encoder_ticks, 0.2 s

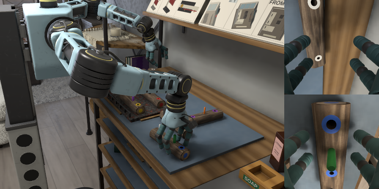R joints 102 94 -122 116 -101 72 12, 354 -425 40, 0 -1 -100, -98 -20 0, 58, tips 18 -37 131, 19 37 131, -19 37 132, -19 -37 131. L joints 98 40 -111 88 -106 60 63, 618 207 121, 43 4 -90, 89 13 44, 56, tips 19 37 131, 19 -36 131, -19 -36 131, -19 36 131. Torso joints 747. Base. Camera -53 -1084 572, 37 83 -41, 92 -40 1
3206,3121,657,3365,904,2866,2184,58,18,-37,131,19,37,131,-19,37,132,-19,-37,131,3168,2503,782,3052,841,2727,2770,56,19,37,131,19,-36,131,-19,-36,131,-19,36,131,747,0,0,2048

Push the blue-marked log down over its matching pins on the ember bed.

3206,3121,657,3365,904,2866,2184,43,18,-25,131,19,25,131,-19,25,132,-19,-25,131,3168,2503,782,3052,841,2727,2770,56,19,37,131,19,-36,131,-19,-36,131,-19,36,131,747,0,0,2048
